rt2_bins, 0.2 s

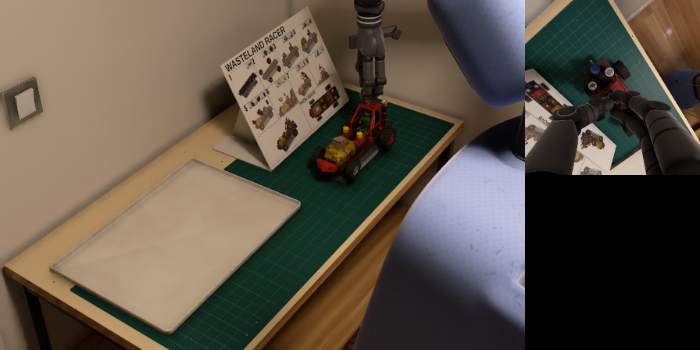R 853 -601 179, -9 0 -100, -90 43 8, 0, tips 0 -10 176, 15 8 178, -15 6 177. Base. Camera -299 648 1151, 63 -50 -59, -62 -78 -1

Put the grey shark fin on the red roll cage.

0 129 129 125 128 131 125 255 128 128 128 128 128 128 128 128 128 128 128 128
